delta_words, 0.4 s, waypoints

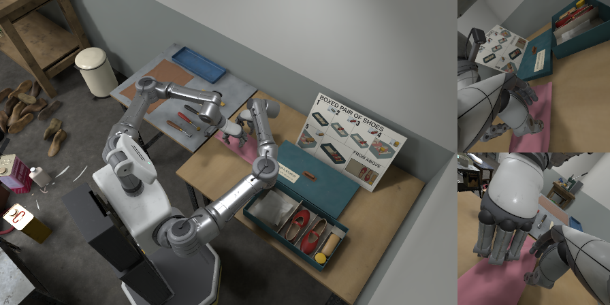R 19 1412 1048, -4 100 -5, -83 -1 56, 42, tips 14 22 134, 25 80 135, 6 80 135, -11 80 131. L -35 1410 969, 1 100 5, -99 0 16, 42, tips 14 -22 134, 25 -80 135, 7 -80 135, -12 -80 131. Base. Camera 1493, -4 84 55, 100 4 0

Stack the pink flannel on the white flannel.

R right 2 down 62 away 7 cw 6 close 1t500500500i500500500m500500500 L right 5 down 64 away 26 cw 4t500499500i500499501m500499501r500500500 B500500500
